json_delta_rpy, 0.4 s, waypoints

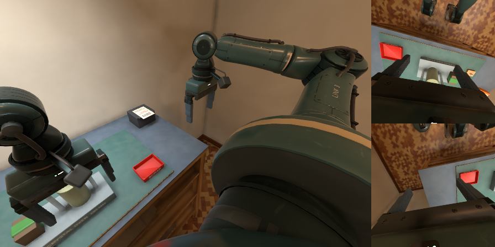R 325 -419 247, 0 0 -100, 0 100 0, 110. L 351 -32 208, 0 0 -100, 0 100 0, 110. Base. Head -49 37. Camera 86 -65 517, 52 -60 -61, -75 -66 0

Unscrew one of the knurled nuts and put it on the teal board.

{"right": {"position": {"x": 0.0, "y": -0.1, "z": -6.7}}, "left": {"position": {"x": 0.0, "y": 0.0, "z": -7.0}}, "base": {"forward": 0.0, "left": 0.1, "turn_left": 0.0}}
